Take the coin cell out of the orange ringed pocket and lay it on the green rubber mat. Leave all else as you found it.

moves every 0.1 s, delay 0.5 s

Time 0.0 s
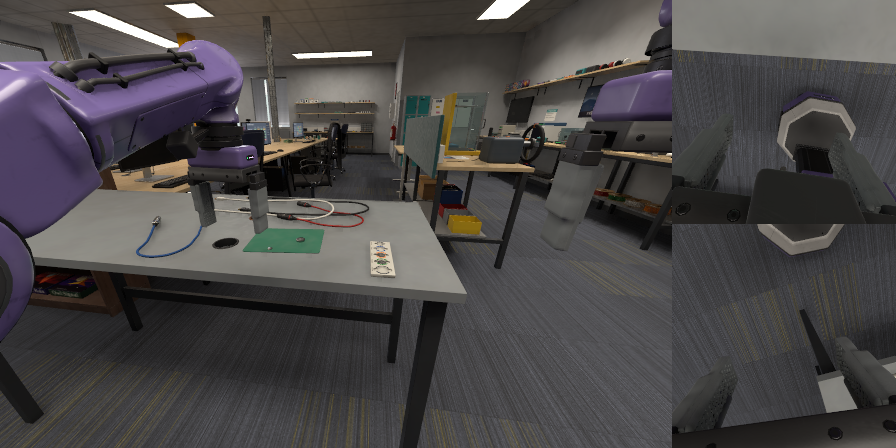C522 R563525298500600500404500526094e580515230 L456541349499600500596500473094e448515271 E515522

hold
R500499500 L500499500
R500495500e500496500 L500495500e500496500
R500490500e500490500 L500490500e500490500
R500485500e501484500 L500485500e500484500
R500480500e501480500 L500480500e500479499
R500475500e499476500 L500475500e500476500
R500471500e495473500 L500471500e500475501
R500468499e489472499 L500468500e499475503
R500470499e493473500 L500471500e499475502
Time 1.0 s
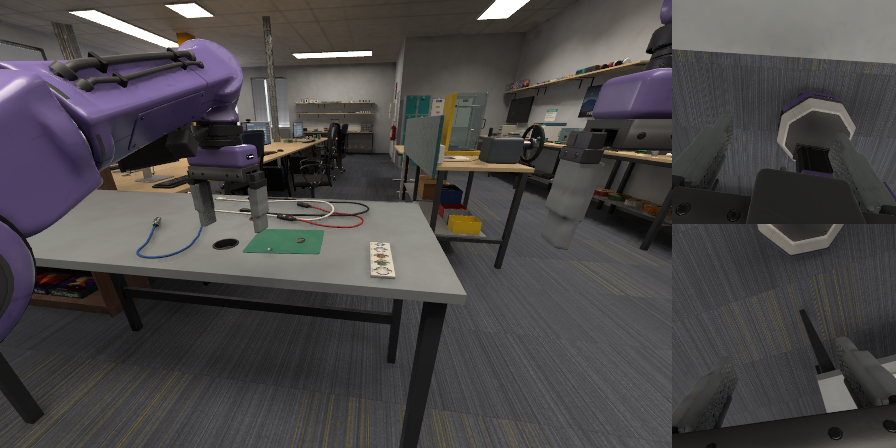C522 R563525298500600500404500526094e580514230 L456541349499600500596500473094e448514271 E515522

R500473500e498474500 L500473500e500475500
R500475500e502475501 L500475500e500474499
R500475500e501475500 L500474500e500474499
R500474500e498474500 L500474500e500474500
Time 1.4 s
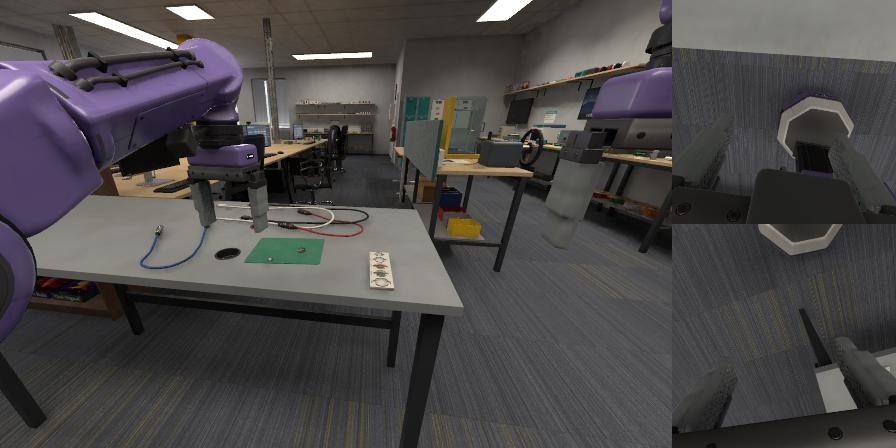C522 R563525298500600500404500526094e578514230 L456540349500600500596500473094e448514271 E515522

R499474500e500475500 L500475499e500474500
R500474500e499474500 L500474500e500475500
R500475500e502475500 L500475500e500474499
R501474500e500474500 L500474500e500474500
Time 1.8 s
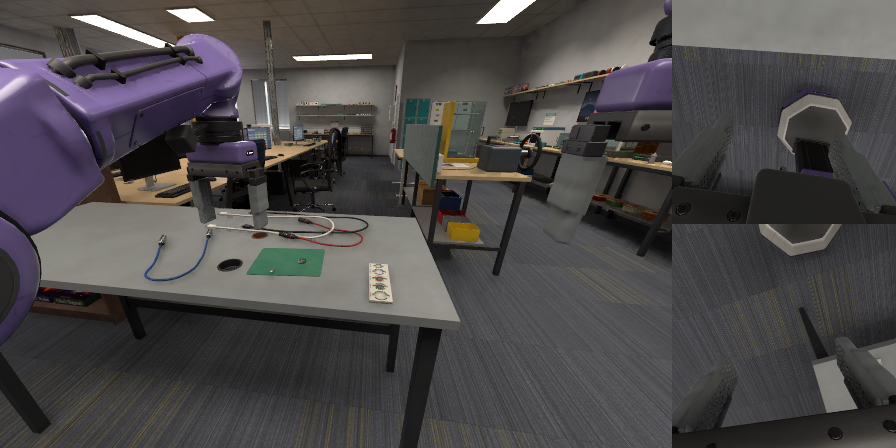C522 R563524298500600500404500526094e578514230 L456540349499600500596501473094e448514272 E515522

R500473500e498474500 L500474500e500474500
R500474500e500474500 L500474500e500474500
R500474500e501474500 L500474500e500474500
R500474500e501474500 L500474500e500474500
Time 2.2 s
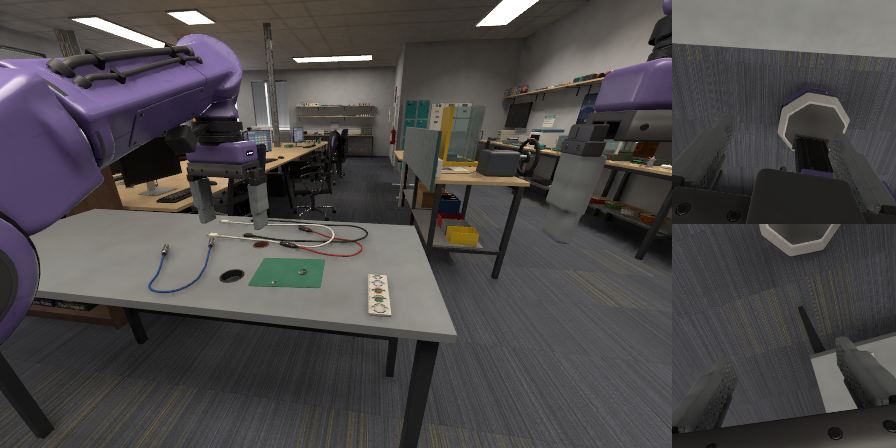C522 R563524298500600500404500526094e577513230 L456540349499600500596500473094e448514272 E515522

R500474500e500474500 L500474500e500474500
R500474499e500474500 L500474500e500474500
R500475499e502475500 L500475500e500474499
R500474500e501475500 L500474500e500474500
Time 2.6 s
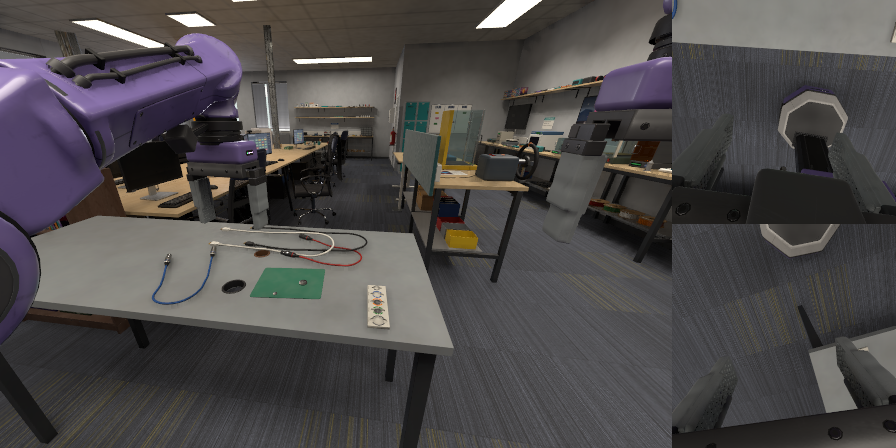C522 R563524298500600500404500526094e577513230 L456540349499600500596500473094e448514272 E515522

R500475500e501475501 L500475500e500474499
R500474500e499474500 L500474500e500474500
R500474500e499474500 L500474500e500474500
R500474500e500474500 L500474499e500474500
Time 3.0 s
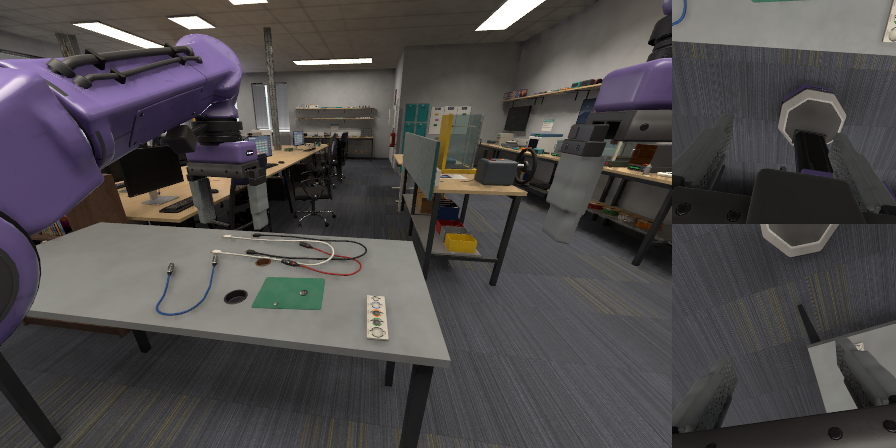C522 R563524298500600500404500526094e577513230 L456540349499600500596500473094e448514272 E515522

R500476500e504476500 L500476499e500474499
R500481500e510477500 L500480500e501474497
R500486500e509482500 L500486500e501479497
R500491500e506489500 L500492500e501487498
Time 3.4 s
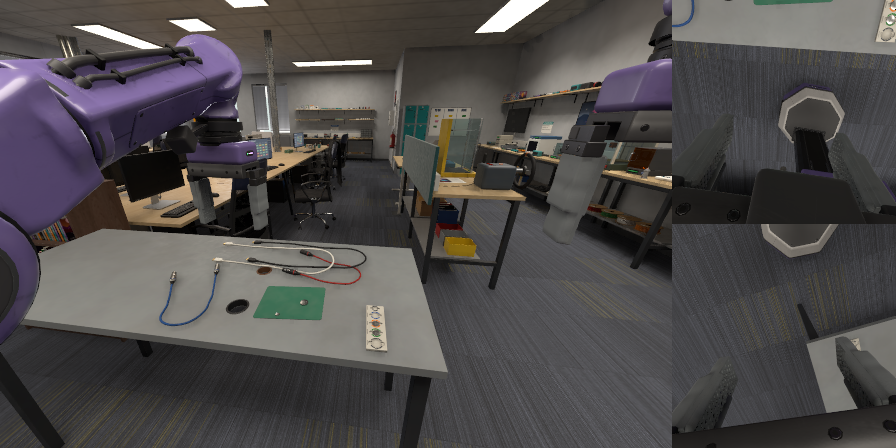C522 R563524298500600500404500526094e577513230 L456540349499600500596500473094e448514272 E515522

Re501496500 L500496500
hold
hold
hold
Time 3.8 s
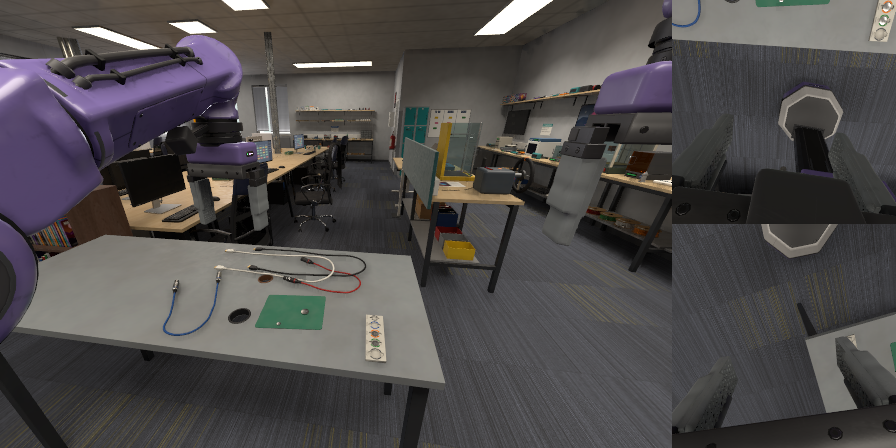C522 R563525298500600500404500526094e580514230 L456541349500600500596500473094e448514271 E515522

hold
E500501
E504517
E511546
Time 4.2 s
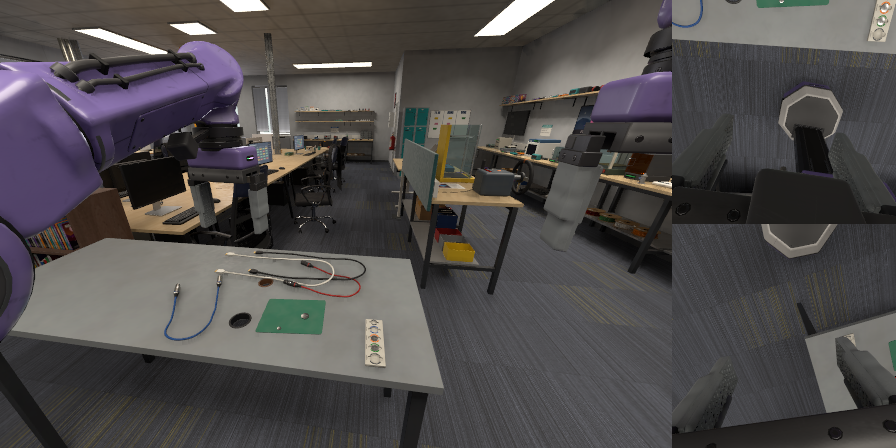C522 R563526298500600500404500526094e580515230 L456541349499600500596500473094e448515271 E515522

E519578
E524601
E525604
E520585
hold
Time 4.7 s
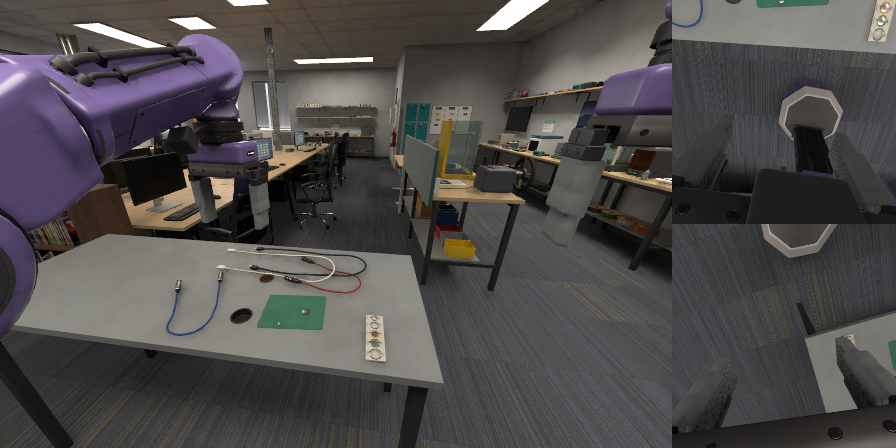C525 R564524298500600500404500528094e580514229 L458540350499600500596500472094e448514272 E516526

hold
hold
hold
hold
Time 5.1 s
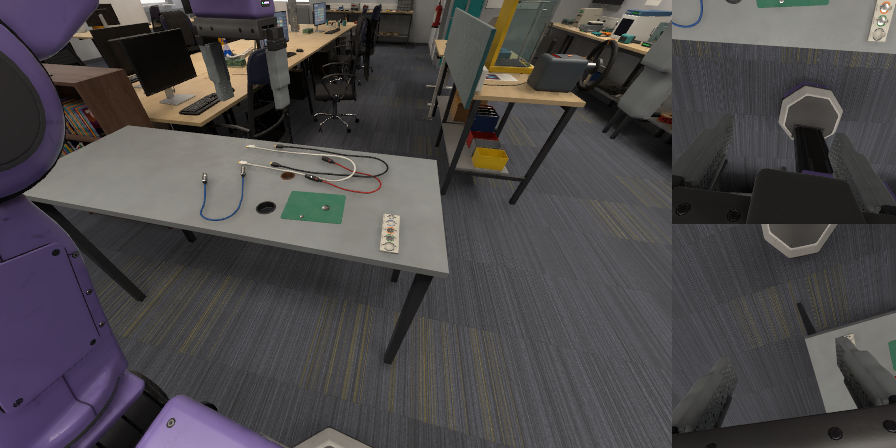C549 R570516295500600500407500537094e580506225 L469532357499600500593500463094e453505280 E522549

hold
hold
B502500500
B509500498
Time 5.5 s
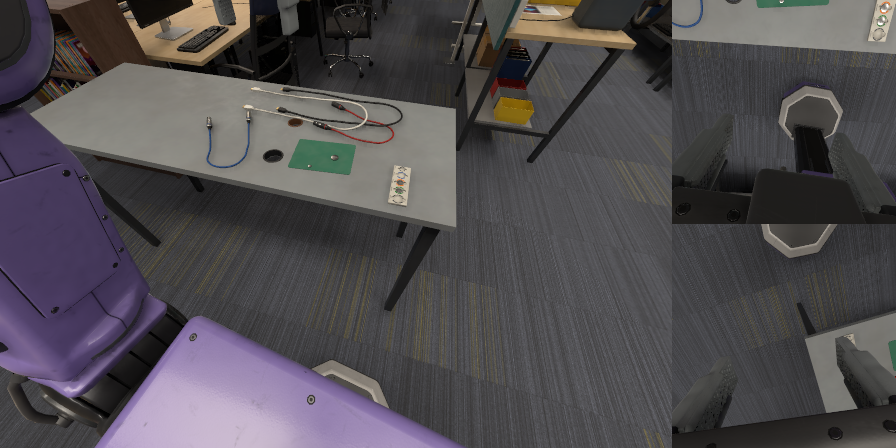C554 R571514295500600500408500538094e580504225 L472530359499600500592500461094e454504282 E523554

B521500495
B534500492
B545500490
B555499487
B561499485
B564499486
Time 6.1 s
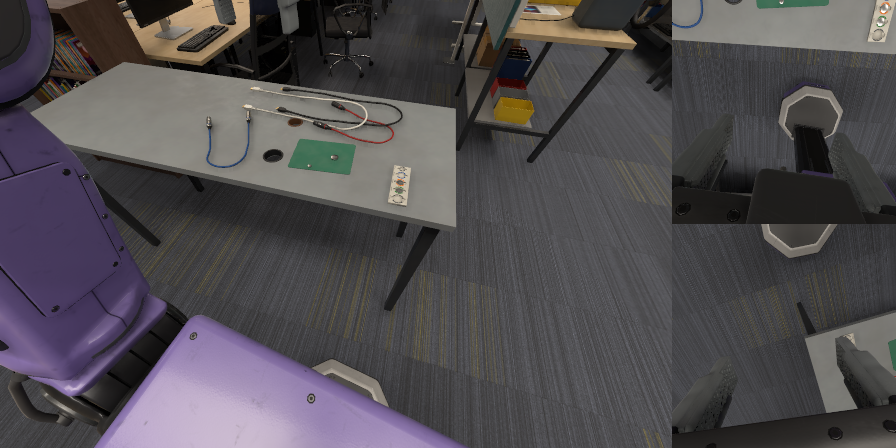C554 R571514295500600501408500538094e581504227 L472530359500600500592500461094e455504285 E523554

B563499487
B561499487
B555499488
B546500490
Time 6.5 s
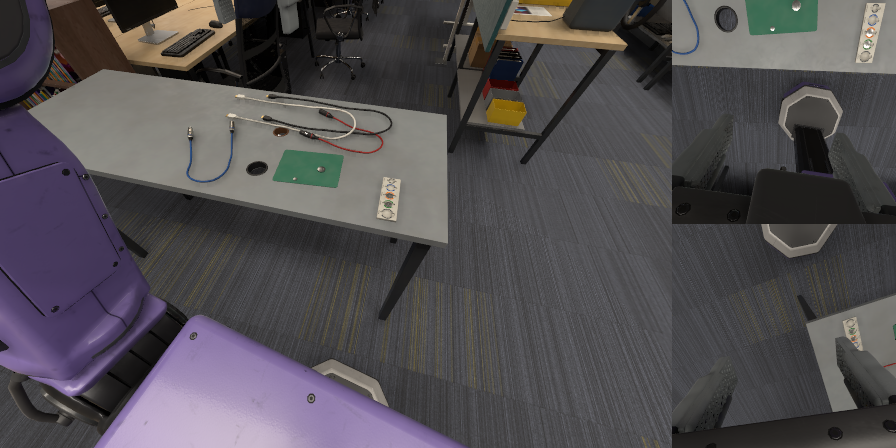C554 R571514295500600500408500538094e581504227 L472530359500600500592500461094e456504286 E523554

B534500493
B521500495
hold
hold
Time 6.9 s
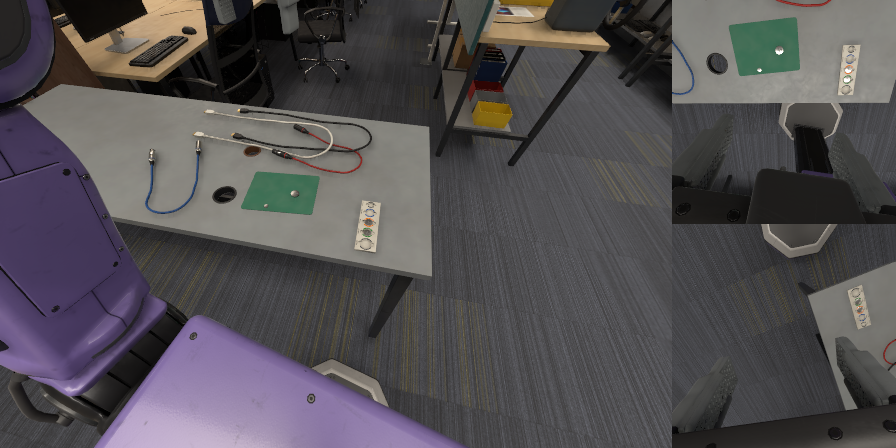C554 R571514295500600500408500538094e581504226 L472530359499600500592500461094e455504284 E523554

hold
hold
hold
hold
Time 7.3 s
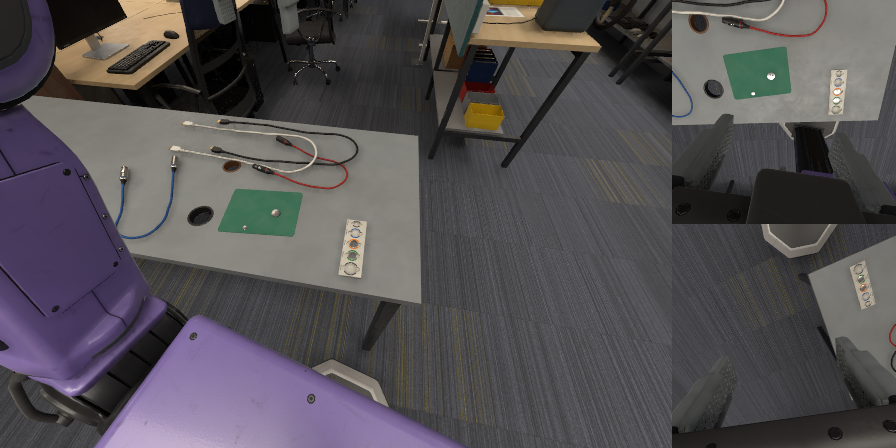C554 R571514295500600500408500538094e579504224 L472530359499600499592500461094e453504281 E523554

hold
hold
hold
hold
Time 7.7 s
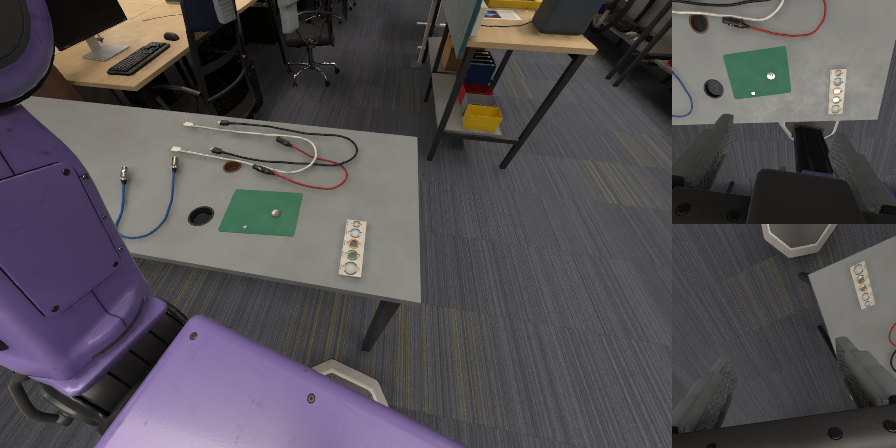C554 R571514295500600500408500538094e580504225 L472530359500600500592500461094e454504283 E523554

hold
R499504501499493497500 L501503499498500500500
R497508500499485495500 L502506497496500500500
R493513501498480493500 L503511496494499499500
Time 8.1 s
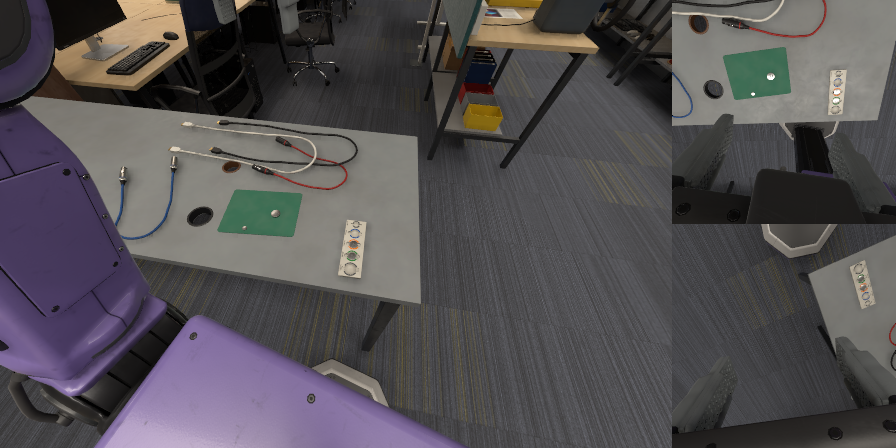C554 R571514295500600500408500538094e580504225 L472530359500600500592500461094e454504282 E523554

R491518502498479492500 L503515496494499499500
R489522503498479492500e519509509 L505519495494499499500
R487524504498479492500e521511511 L505521494494500499500
R487525504498479492500e519511513 L506522493494500499500
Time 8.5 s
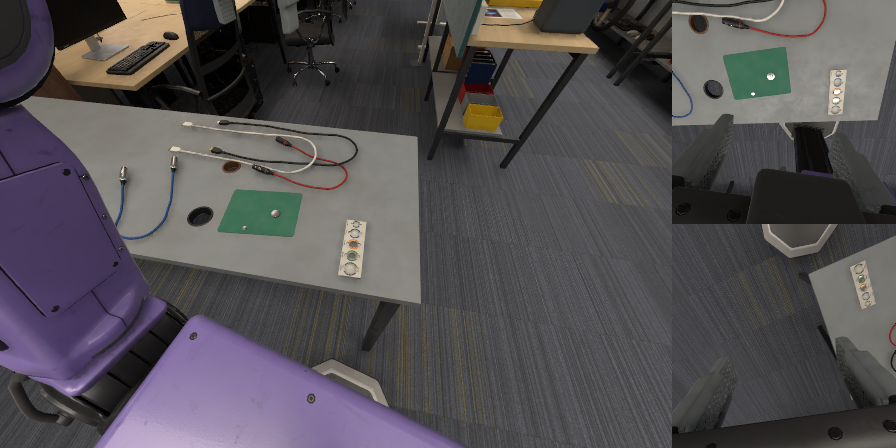C554 R571515295502600500406502534094e580504225 L472530359499600499592500461094e454504283 E523554

R487526504498479492500e517511514 L506522493494500499500
R486526504497479493500e516512515 L506522493494500499500
R485526504497479493500e512510514 L507522494494499499500
R486526504498479493500e508508513 L507522494494499499500
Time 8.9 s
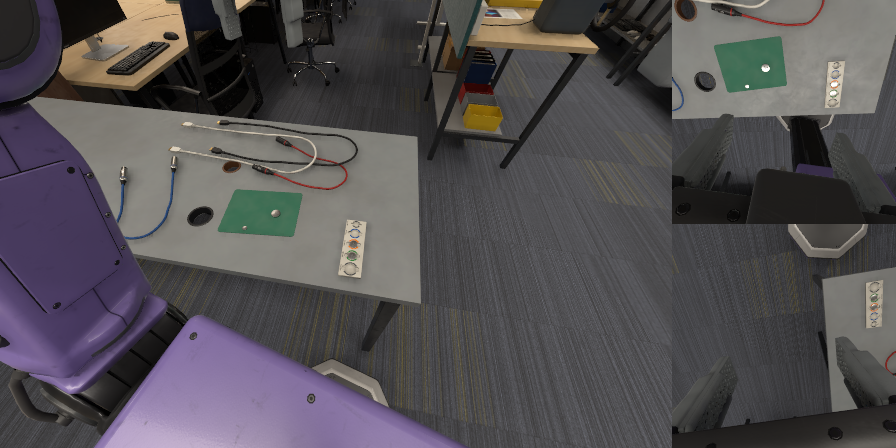C554 R568521296512599499401512509094e587507227 L473536357501600492593496463094e454504283 E523554

R486526504498479492500 L507522494494499499500
R486526504498479492500 L506521493495500499500
R485525504498479492500e504508514 L506521493495500499500
R485525505498479493500e503507514 L506521493494500499500
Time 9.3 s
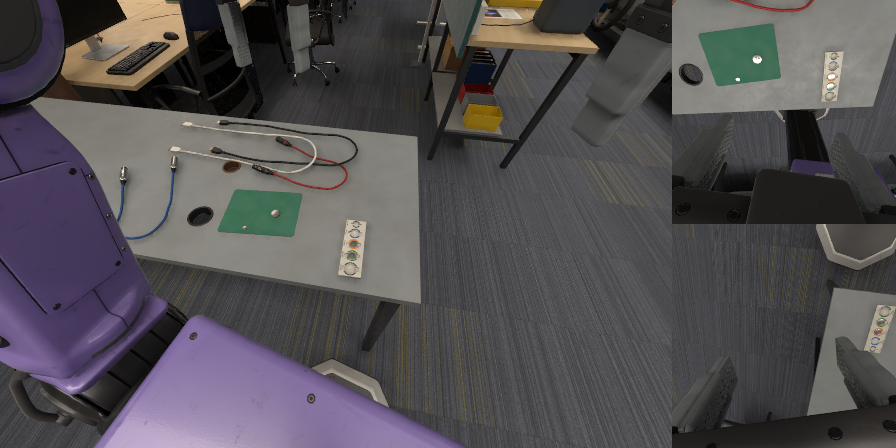C554 R563531298521598500404521482094e592511233 L475544355502599484593492463094e454504283 E523554

R486525505498479493500e501506512 L507521494494499499500
R486526506498479493500 L507521494494499499500
R486526505498479492500 L507522494494499499500
R485526505498479492500e500508516 L507522493494500498500
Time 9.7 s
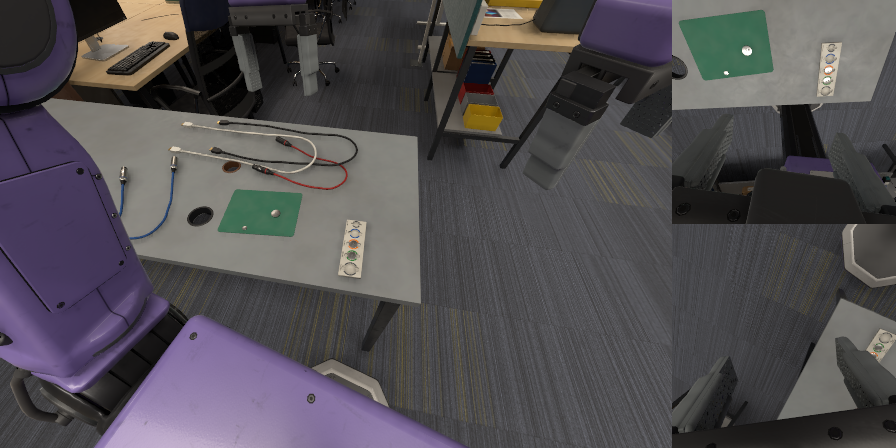C554 R558540299531595505414530458094e594514238 L478552352503597477593489464094e455504284 E523554

R485525505498479492500e499508516 L507521493494500498500
R485525506497479492500 L507521493495500498500
R485525506498479493500 L507521493495499499500
R485526506498479493500 L507521494494499499500
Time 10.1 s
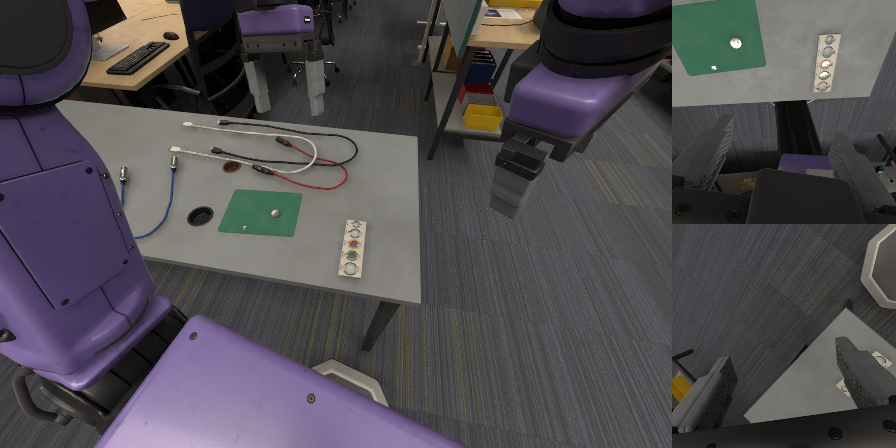C554 R553549301537592511431536437094e595517243 L480559350504595470593485466094e456505286 E523554

R485526506498479493500 L508521494494499499500
R484526506498479492500 L508521494494500498500
R484525506498479492500 L508521493494500498500
R483525505498479492500 L507521493494500498500
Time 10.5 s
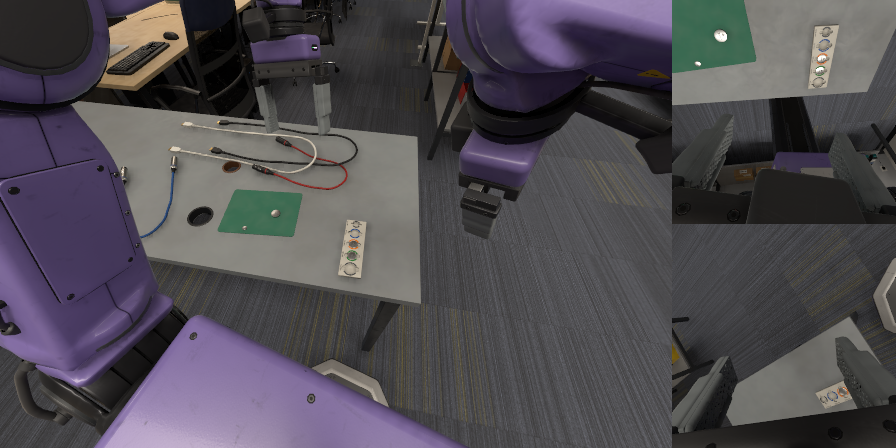C554 R547558303543588519454539420094e595520249 L483567348507593464593481468094e457506288 E523554

R484525506498479493500e496517520 L507520494495499499500
R484526506498479493500e496519520 L508520494495499499500
R484526506498479492500e496522521 L508520494495499499500
R483526505498479492500 L508521493494500498500
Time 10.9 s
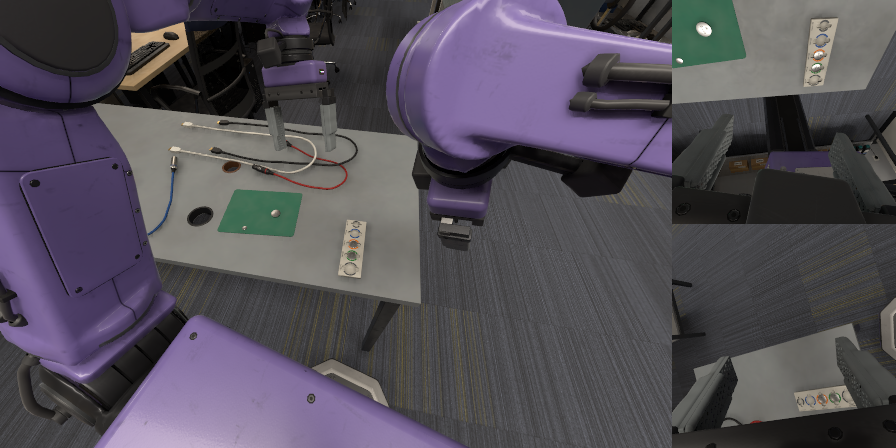C554 R542568305545585528480540411094e594526257 L485575346508590457592477470094e458508291 E523554

R483525506498479492500e494523519 L508521494494500498500e507507510
R483526506498479493500e494520516 L508521493494500498500
R484526506498479493500e495522516 L509520493495499498500
R484526505498479493500e495528517 L509520493495499498500
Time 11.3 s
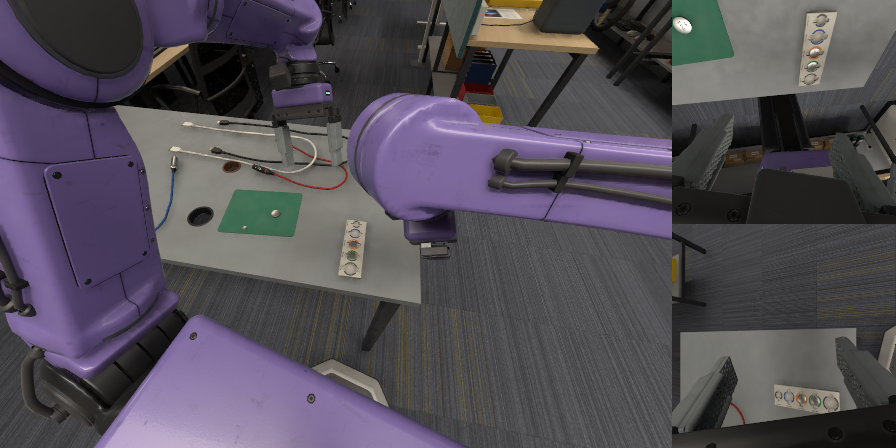C554 R536577307544581538508538408094e592533265 L488582343510587451592474472094e459510295 E523554

R483525506498479492500 L509520494495499498500
R482526506498479492500e494527515 L508521494494499499500
R482526506498479492500e494526513 L508521494494499498500
R482526505498479492500 L509520494494500498500
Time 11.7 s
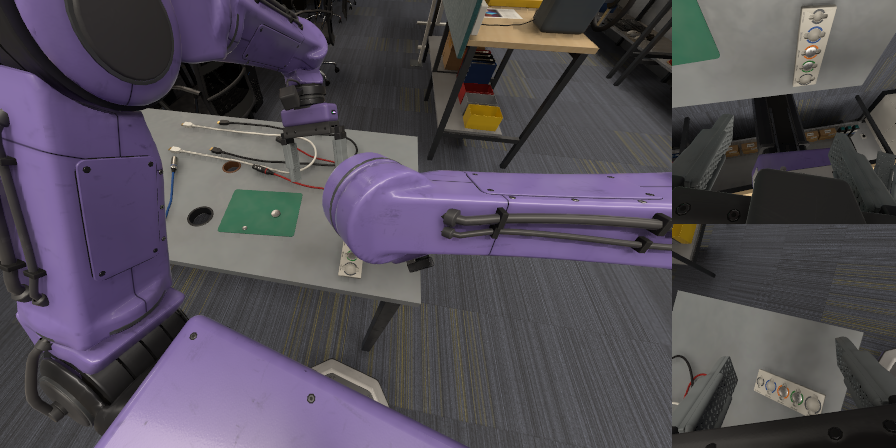C554 R530586309541578547535534413094e590541271 L491590341512582445592469474094e461512298 E523554

R483526505498479493500 L509520493495500498500
R483526505498479493500 L509520494495500498500
R483526506498479493500 L509520494495499498500
R482525506498479492500e495547507 L509520494494499498500
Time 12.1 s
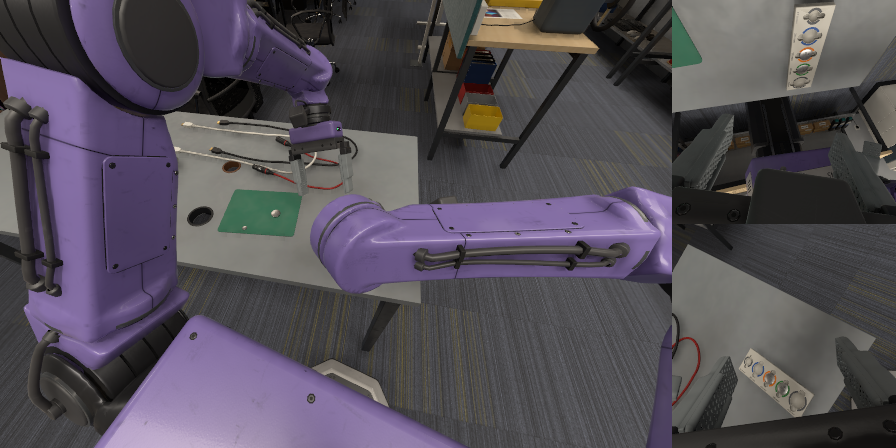C554 R524595312535576555559527424094e588551277 L494597339514578439591466478094e462516303 E523554

R482525505498479492500 L509519493494499498500
R483524504498479492500 L509518494494499498500
R485522504498479493500 L508517494495500498500
R487518503498478493500e501536495 L506513495495500498500
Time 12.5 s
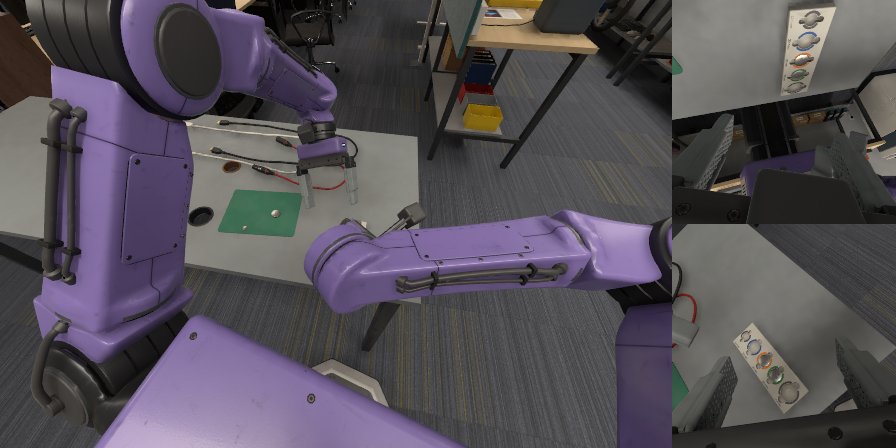C554 R517605314528575561579518442094e586564281 L497605336516573434590462480094e464520307 E523554

R490514503498480493500e504530494 L505510496495500498500
R494508501499486495500e504520495
hold
hold
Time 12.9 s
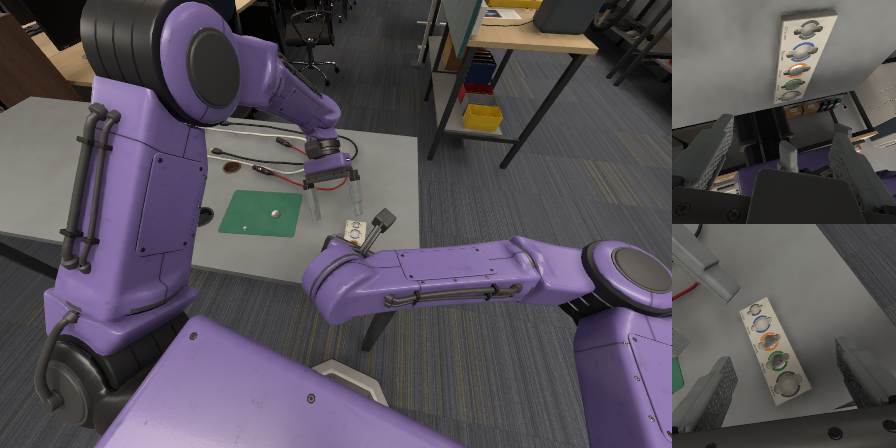C554 R511614315519574564593508464094e585580281 L501612334519568429590459484094e465525312 E523554

hold
R499502498500500500476 L504501497500499500460
R499506496 L510502494500500500460
R499512494 L517504489500500500463
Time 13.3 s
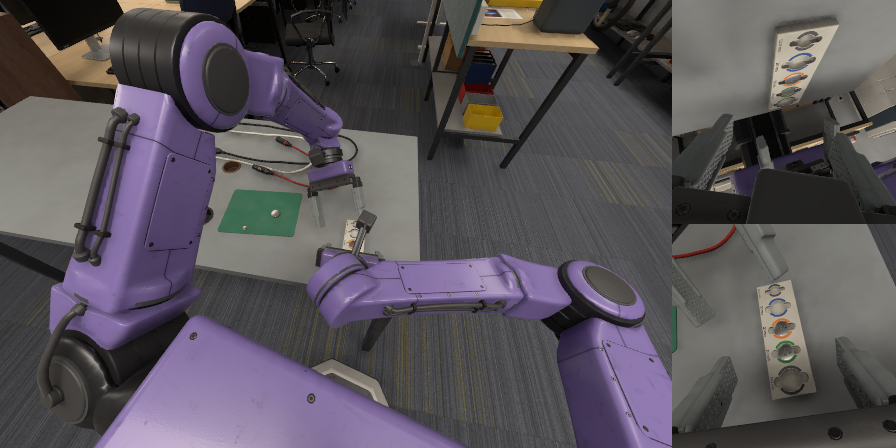C554 R508618316510574566599500484094e586588280 L502615333520564425589456486094e465527314 E523554

R500516493 L522507485
R500520495e500511497 L522512484e516504496
R500520497e499512497 L520516487
R500518499e500511497 L513518492
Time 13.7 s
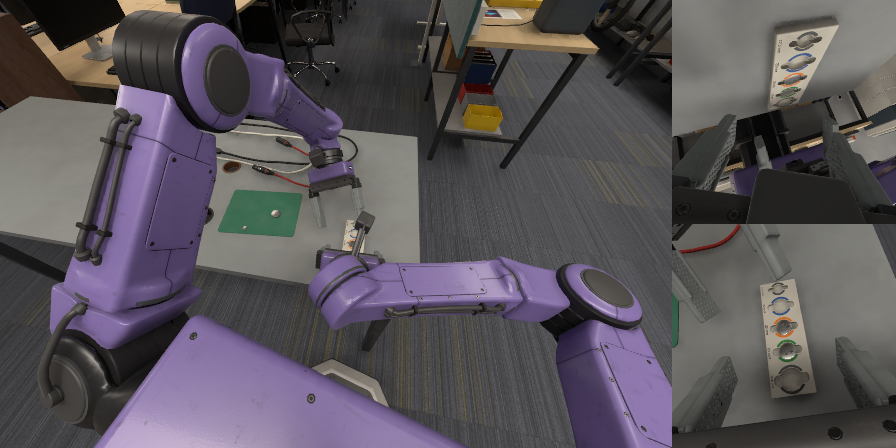C554 R508619316510574566599500485079e586588280 L503615333520564425589456487058e465527314 E523554

R500513500e499507498 L506517496
R500508500e500505498 L502511499
hold
hold
